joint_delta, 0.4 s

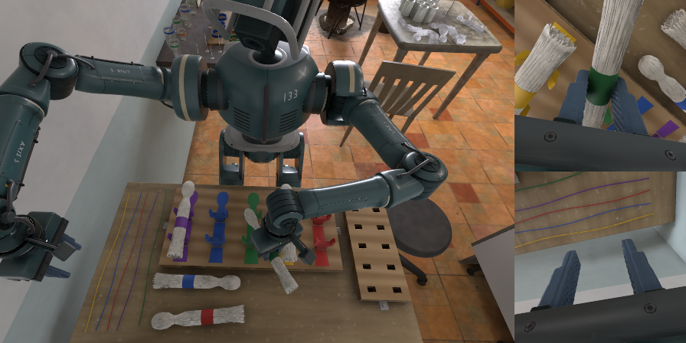R joints -42 137 30 72 -51 82 -82, 515 -406 221, -1 0 -100, 100 0 -1, 46. L joints 96 21 -91 98 -90 86 106, 455 26 122, 11 -5 -99, 49 -87 10, 25. Torso joints 400. Base. Camera 650 -20 771, -56 0 -83, -3 100 2

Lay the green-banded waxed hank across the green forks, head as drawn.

R501500500500500501500500 L505451496557536512437475 B500500500
